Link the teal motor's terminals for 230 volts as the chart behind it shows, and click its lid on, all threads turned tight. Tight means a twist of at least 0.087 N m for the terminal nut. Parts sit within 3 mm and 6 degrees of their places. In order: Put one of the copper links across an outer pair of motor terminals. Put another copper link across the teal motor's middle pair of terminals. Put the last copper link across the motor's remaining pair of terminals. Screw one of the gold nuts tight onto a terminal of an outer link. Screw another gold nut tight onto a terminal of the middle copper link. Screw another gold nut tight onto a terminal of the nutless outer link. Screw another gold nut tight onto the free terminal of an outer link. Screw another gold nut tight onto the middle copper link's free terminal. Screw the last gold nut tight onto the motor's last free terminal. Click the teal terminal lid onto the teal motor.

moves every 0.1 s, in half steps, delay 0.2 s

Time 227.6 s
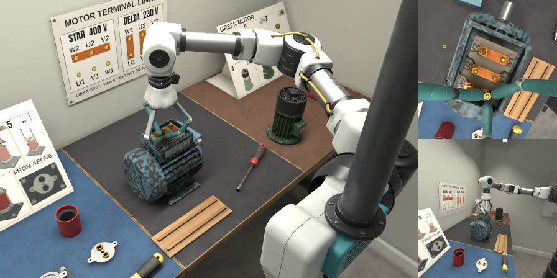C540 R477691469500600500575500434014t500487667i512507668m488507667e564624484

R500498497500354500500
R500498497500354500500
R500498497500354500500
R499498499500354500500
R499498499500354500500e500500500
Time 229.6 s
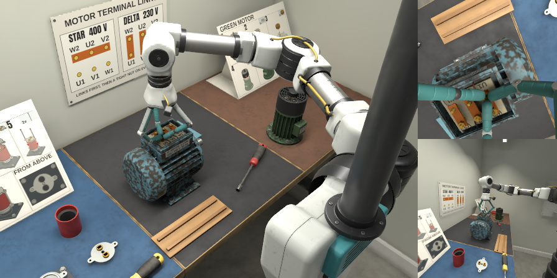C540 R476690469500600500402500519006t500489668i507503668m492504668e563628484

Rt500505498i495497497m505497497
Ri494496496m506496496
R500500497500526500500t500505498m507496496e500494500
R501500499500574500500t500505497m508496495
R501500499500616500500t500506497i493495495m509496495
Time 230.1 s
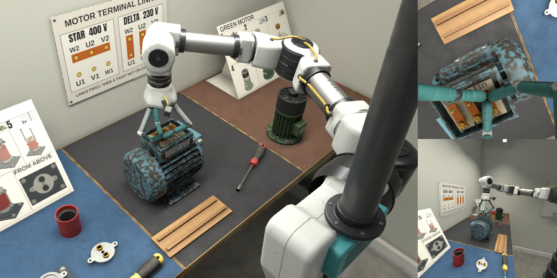C540 R477690469500600500402500520004t500492667i506504667m492504668e563627484

R501500499501638501500
R501500499503644500500i492494495
R501500496501648499500
R501500496500648500500
R501500496500648500500
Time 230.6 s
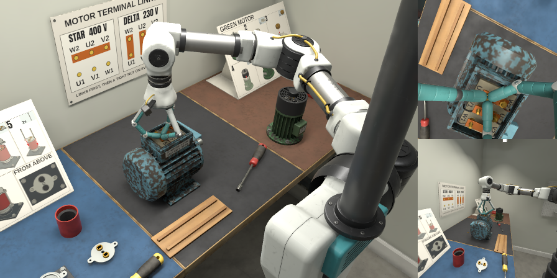C540 R477690470500600500453500588004t500492666i506504667m492505668e564626484

R503500494501646501500e507496501
R501500493501646501500
R501500493501646501500
R501500493500648500500
R499500493500648500500
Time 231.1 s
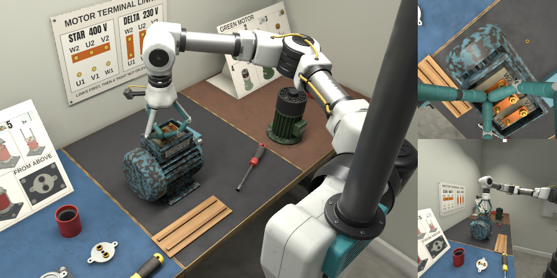C540 R477691470500600500558500581004t500493666i506505667m492505668e564626484

R499500493500648500500
R499500493500646500500
R499500493500646500500e500494500
R497500492501648499500
R496500493501648499500
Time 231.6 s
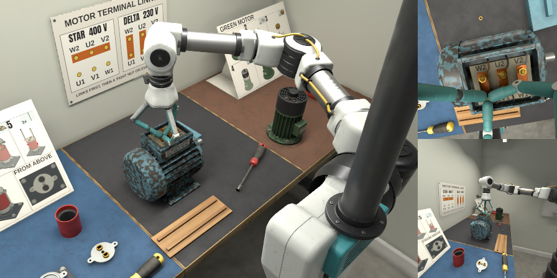C540 R477691470500600500596500473004t500493666i506505667m492505668e565625484

R496500493501648499500
R494500494500646500500
R494500494501646501500
R496500496501646501500
R496500496500648500500e503492500
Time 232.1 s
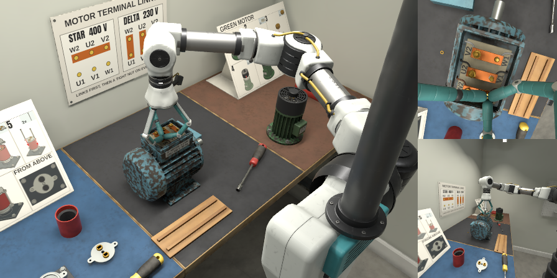C540 R477691469500600500529500404004t500492666i506505667m492505667e564624484

R494500497500648500500i493493494m509496494
R496500499500622500500
R497500497500574500500
hold
hold
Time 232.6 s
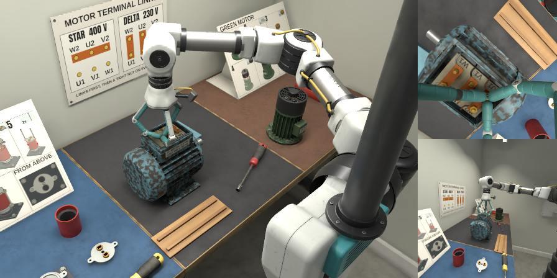C540 R477691469500600500433500425004t500492666i506504667m492505667e564623484

hold
hold
R497498497500450500500t500503499i496497498m505498498
R497496497500402500500t500499500i499500500m501500500
R497496497500366500500i501500500m499501500
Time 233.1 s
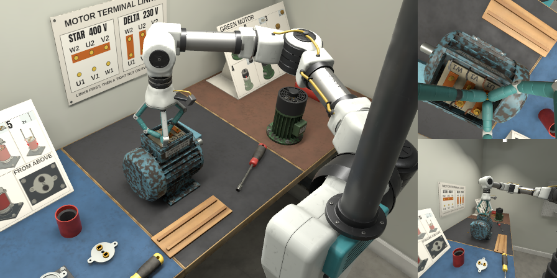C540 R477691469500600500429500430004t500492666i506504667m492505667e564623484

R500496497500356500500t500498500i502501500m498501500
R500496497501354499500t500498500i502501499m497502500
R501498499501354499500t500497500i502501499m497502500
R500498497500354500500i503502500
R500498497500354500500
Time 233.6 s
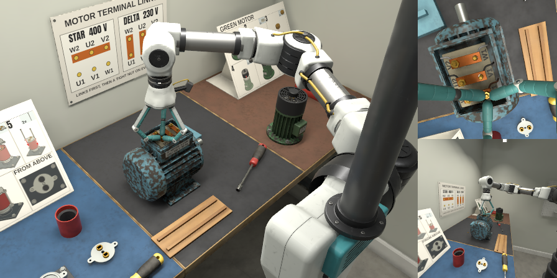C540 R477690469500600500519500402009t500489666i509505667m490506667e564624484

R501496499500354500500t500499501m499500500e504502501
R503496497500354500500
R501496499500354500500
R500498497500354500500
R500498497500354500500
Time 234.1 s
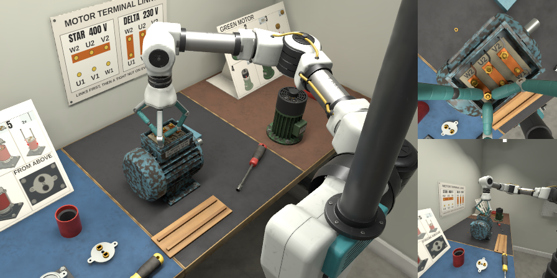C540 R477690469500600500596500472014t500487667i511507668m488507668e564625484

R500498497500354500500
R500498497500354500500
R499498499500354500500
R499498499500354500500e500498500
R499498499500354500500
